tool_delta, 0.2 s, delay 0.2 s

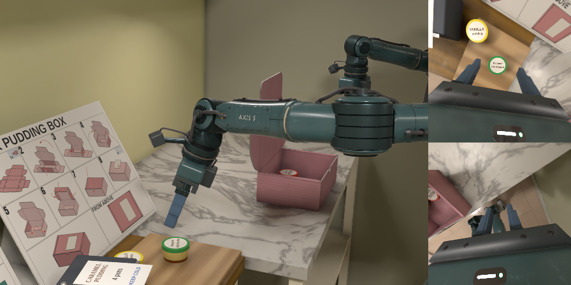R 411 390 1574, -1 100 0, 66 1 75, 30. L -70 438 987, -35 94 5, 11 -1 99, 79. Base. Camera 549, 0 29 96, 100 -1 0

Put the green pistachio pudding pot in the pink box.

R500500500 L491500524500500500500
